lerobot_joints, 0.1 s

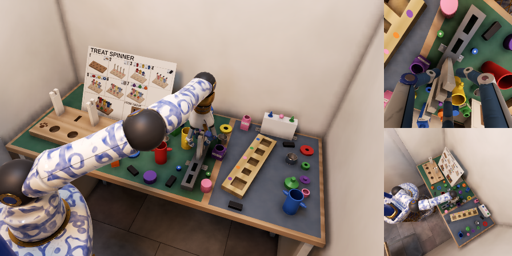R joints -86 -63 -113 74 -57 77 -94, 341 -491 108, 1 0 -100, 42 91 0, 36, tips 0 -26 147, 23 13 146, -23 13 147. Torso joints 530. Base. Camera -414 -340 838, 74 -12 -66, -12 -99 5
{"j1.pos": -86.4, "j2.pos": -63.3, "j3.pos": -113.1, "j4.pos": 73.8, "j5.pos": -57.1, "j6.pos": 77.4, "j7.pos": -94.3, "grip.pos": 25, "thumb_x.pos": 0.0, "thumb_y.pos": -25.5, "thumb_z.pos": 146.6, "index_x.pos": 22.6, "index_y.pos": 13.1, "index_z.pos": 146.2, "middle_x.pos": -22.7, "middle_y.pos": 12.9, "middle_z.pos": 146.5, "t1.pos": 530.0, "forward.pos": 0.0, "left.pos": 0.0, "turn_left.pos": 0.0}

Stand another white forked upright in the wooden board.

{"j1.pos": -86.4, "j2.pos": -63.3, "j3.pos": -113.1, "j4.pos": 73.8, "j5.pos": -57.1, "j6.pos": 77.4, "j7.pos": -94.3, "grip.pos": 10, "thumb_x.pos": 0.0, "thumb_y.pos": -13.2, "thumb_z.pos": 146.7, "index_x.pos": 12.4, "index_y.pos": 7.0, "index_z.pos": 146.2, "middle_x.pos": -12.5, "middle_y.pos": 6.7, "middle_z.pos": 146.6, "t1.pos": 530.0, "forward.pos": 0.0, "left.pos": 0.0, "turn_left.pos": 0.0}
